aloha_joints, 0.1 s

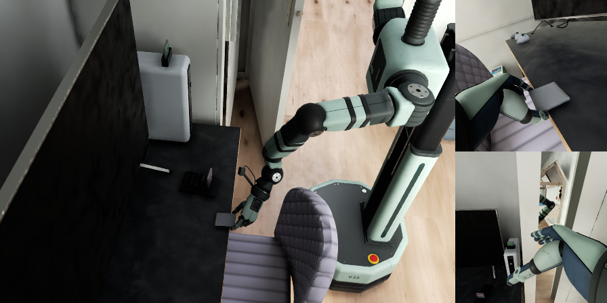R joints 167 44 86 110 76 -14 29, 405 -114 669, 45 66 -60, 88 -44 18, 81, tips 13 -10 103, 18 89 104, 3 90 105, -11 90 102. L joints 95 21 19 86 49 33 86, 539 390 16, 55 1 -83, 0 -100 -1, 31, tips 13 -9 105, 13 -69 106, 5 -37 59, -9 -34 53. Torso joints 723. Camera 518 1191 1234, 4 -67 -74, -99 -10 3
[1.650, 0.365, 0.340, 1.505, 0.862, 0.580, 1.497, 0.39, 0.013, -0.009, 0.105, 0.013, -0.069, 0.106, 0.005, -0.037, 0.059, -0.009, -0.034, 0.053, 2.917, 0.770, 1.501, 1.917, 1.326, -0.240, 0.503, 1.00, 0.013, -0.010, 0.103, 0.018, 0.089, 0.104, 0.003, 0.090, 0.105, -0.011, 0.090, 0.102, 0.723]

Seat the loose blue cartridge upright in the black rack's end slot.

[1.721, 0.371, 0.344, 1.517, 0.874, 0.533, 1.461, 0.20, 0.013, -0.020, 0.104, 0.014, -0.058, 0.105, 0.005, -0.037, 0.056, -0.009, -0.034, 0.051, 2.917, 0.770, 1.501, 1.917, 1.326, -0.241, 0.502, 1.00, 0.013, -0.010, 0.103, 0.018, 0.089, 0.104, 0.003, 0.090, 0.105, -0.011, 0.090, 0.102, 0.723]
